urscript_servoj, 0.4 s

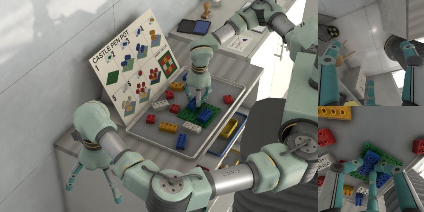R joints 85 60 -106 109 -124 83 42, 442 -335 845, 2 1 -100, -97 26 -2, 24, tips 0 -29 147, 8 12 143, -12 12 143. L joints 99 47 -87 82 -128 124 -98, 551 329 1059, 0 0 -100, 0 -100 0, 142, tips 0 82 147, 71 -41 147, -71 -41 147. Torso joints 380. Base. Camera 88 1199 2171, 24 -72 -65, -95 -31 0
servoj([1.4829, 1.0513, -1.8559, 1.9010, -2.1696, 1.4543, 0.7272]) # right
rq_move(211) # right
set_thumb([0.000, -0.029, 0.147]) # right
set_index([0.008, 0.012, 0.143]) # right
set_middle([-0.012, 0.012, 0.143]) # right
servoj([1.7264, 0.8229, -1.5258, 1.4339, -2.2413, 2.1629, -1.7038]) # left
rq_move(0) # left
set_thumb([0.000, 0.082, 0.147]) # left
set_index([0.071, -0.041, 0.147]) # left
set_middle([-0.071, -0.041, 0.147]) # left
set_torso([0.380])
set_base([0.000, 0.000, 0.0000])

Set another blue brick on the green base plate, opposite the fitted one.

servoj([1.4949, 0.9967, -1.8581, 1.7805, -2.0415, 1.5240, 0.5917]) # right
rq_move(238) # right
set_thumb([0.000, -0.014, 0.142]) # right
set_index([0.004, 0.003, 0.139]) # right
set_middle([-0.008, 0.004, 0.140]) # right
servoj([1.7269, 0.8240, -1.5254, 1.4366, -2.2414, 2.1634, -1.7024]) # left
set_base([0.000, 0.000, 0.0002])
